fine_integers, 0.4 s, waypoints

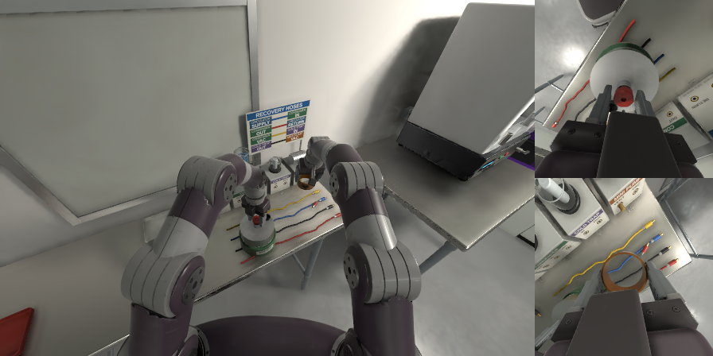R 661 -146 226, 32 2 -95, 7 -100 0, 76. L 491 58 156, -1 -1 -100, 49 87 -1, 43. Base. Camera 27 2 819, 73 2 -69, 3 -100 0
66109,-14577,22626,-30853,-1060,-5125,7650,49114,5836,15591,-7933,-30305,148,4271,0,0,0

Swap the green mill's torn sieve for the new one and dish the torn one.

66094,-14565,22649,-30858,-1062,-5129,6668,49080,5844,15606,-8013,-30265,142,0,29,-6,1
